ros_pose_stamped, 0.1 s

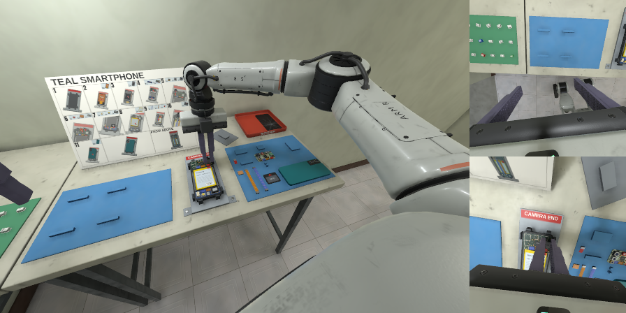R 540 -149 39, -6 6 -100, -17 -98 -4, 12. L 418 249 208, 0 0 -100, 0 -100 0, 128. Head -28 42. Camera 143 -40 407, 65 -35 -67, -48 -88 0
right_pose: {position: {x: 0.5398, y: -0.1493, z: 0.0392}, orientation: {x: -0.995, y: 0.085, z: 0.034, w: 0.025}}
right_gripper: {position: 0.0119}
left_pose: {position: {x: 0.4183, y: 0.2488, z: 0.2080}, orientation: {x: 1.000, y: 0.001, z: 0.000, w: 0.000}}
left_gripper: {position: 0.1280}
head: {pan: -0.497, tilt: 0.733}

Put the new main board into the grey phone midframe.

right_pose: {position: {x: 0.5418, y: -0.1513, z: 0.0392}, orientation: {x: -0.996, y: 0.086, z: 0.035, w: 0.016}}
right_gripper: {position: 0.0065}
left_pose: {position: {x: 0.4184, y: 0.2486, z: 0.2079}, orientation: {x: 1.000, y: 0.001, z: 0.000, w: 0.000}}
